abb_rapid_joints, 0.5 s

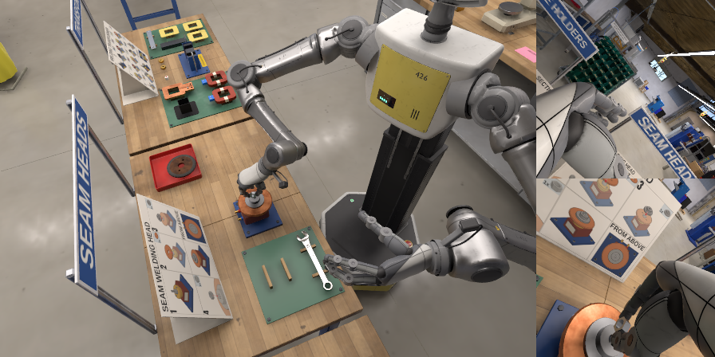R joints 57 49 -80 120 34 -102 115, 584 -208 159, -8 -10 -99, 83 -55 -1, 6, tips 16 35 134, 17 65 135, 7 48 68, -11 45 61. L joints 27 62 -10 124 70 -31 99, 647 225 535, 16 -99 -4, -98 -17 6, 104, tips 9 10 133, 25 -112 135, 7 -113 135, -11 -113 131. Torso joints 857. Base. Camera 927 370 1121, -35 -49 -80, -75 65 -7
T_ROB_R: MoveAbsJ [57.4,49.3,-80.2,120.2,34.4,-102.1,114.8], vmax, fine, tool0;
T_ROB_R: g_MoveTo 6.0;
T_ROB_R: Set_thumb [15.9,34.5,133.8];
T_ROB_R: Set_index [16.9,65.4,135.2];
T_ROB_R: Set_middle [7.0,48.1,68.4];
T_ROB_R: Set_ring [-10.8,44.9,61.1];
T_ROB_L: MoveAbsJ [27.5,62.1,-10.4,123.6,70.5,-31.0,99.0], vmax, fine, tool0;
T_ROB_L: g_MoveTo 103.7;
T_ROB_L: Set_thumb [8.8,9.9,133.1];
T_ROB_L: Set_index [24.9,-112.5,134.8];
T_ROB_L: Set_middle [6.5,-112.5,135.3];
T_ROB_L: Set_ring [-11.4,-113.1,131.3];
Set_torso [856.9];
Set_base [0.0,0.0,0.0];

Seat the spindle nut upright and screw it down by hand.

T_ROB_R: MoveAbsJ [45.4,58.2,-74.2,126.2,19.8,-83.4,122.3], vmax, fine, tool0;
T_ROB_R: g_MoveTo 0.0;
T_ROB_R: Set_thumb [16.8,44.8,131.0];
T_ROB_R: Set_index [18.3,57.7,132.5];
T_ROB_R: Set_middle [7.0,47.9,68.2];
T_ROB_R: Set_ring [-11.1,47.1,59.9];
T_ROB_L: MoveAbsJ [27.4,62.0,-10.5,123.5,70.4,-31.0,99.0], vmax, fine, tool0;
Set_torso [858.1];
Set_base [0.0,0.1,0.0];
